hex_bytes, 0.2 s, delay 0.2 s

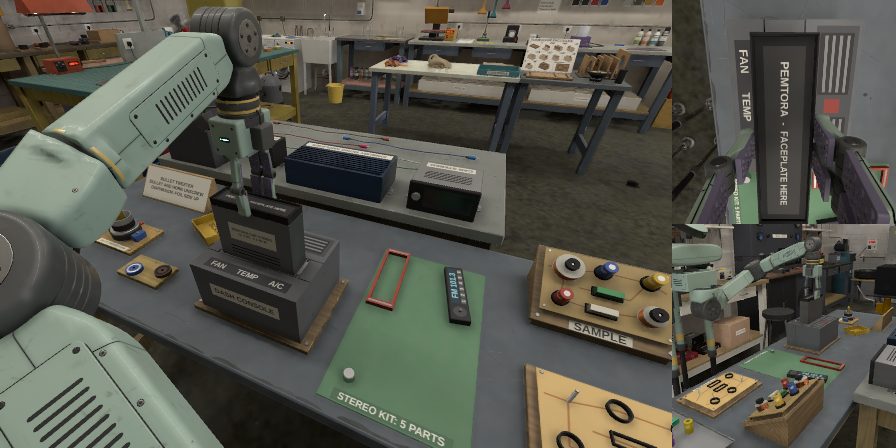R -145 284 483, 0 100 0, 41 0 91, 46. Base. Camera 545, 0 58 82, 100 0 0

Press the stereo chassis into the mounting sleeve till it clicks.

7F97F88C8800800800B77800800800
